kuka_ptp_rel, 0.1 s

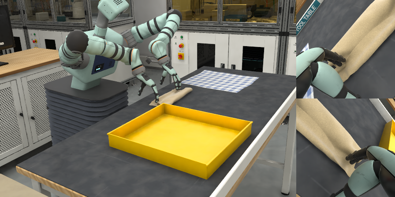R joints 131 66 -105 126 91 -77 117, 531 -120 777, -14 0 -99, 99 -1 -14, 81, tips 12 -11 103, 18 90 104, 3 92 105. L joints 134 56 -107 122 93 -76 121, 533 69 779, -13 0 -99, -99 1 13, 81, tips 12 10 103, 18 -89 104, 4 -90 105. Torso joints 65. Base. Camera 1373 -1294 1289, -55 76 -34, 82 57 -5

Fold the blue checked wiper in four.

R: PTP_REL {A1 1.36, A2 0.66, A3 0.40, A4 0.38, A5 1.96, A6 -0.67, A7 -0.51}
L: PTP_REL {A1 1.56, A2 0.84, A3 0.56, A4 0.28, A5 2.33, A6 -0.66, A7 -0.92}
